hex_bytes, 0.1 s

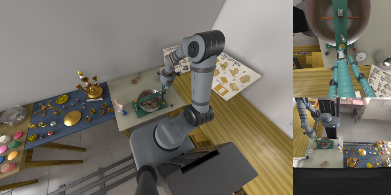R 144 658 479, 0 100 0, -89 0 46, 39. Base. Head -22 58. Camera 822, 0 85 53, 100 0 0

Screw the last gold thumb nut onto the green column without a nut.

8047FE8007F28007D6E6E800800800800800
